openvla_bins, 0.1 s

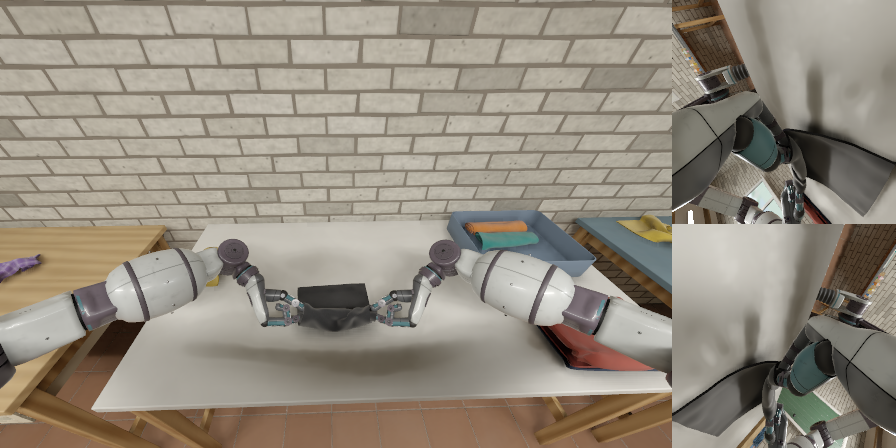R 120 256 701, -93 22 28, 8 90 -43, 0, tips 19 48 152, 25 69 154, 9 56 81. L -106 256 702, 94 23 27, 9 -90 43, 0, tips 19 -48 152, 25 -70 154, 9 -56 81. Base. Head 0 38. Camera 1501, 0 -79 -62

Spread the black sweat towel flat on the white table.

128 135 128 127 129 126 0 128 128 128 128 128 128 128 128 128 128 135 128 127 126 129 0 128 128 128 128 128 128 128 128 128 128 128 128 128 128
